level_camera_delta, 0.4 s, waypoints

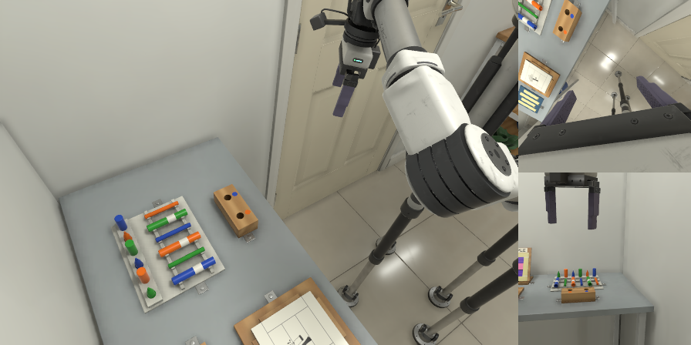R 190 434 593, -10 99 -7, 15 9 98, 110. Base. Camera 739, 3 76 65, 100 -5 0

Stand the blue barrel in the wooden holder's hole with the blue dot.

R501499501500500500500 B522500500
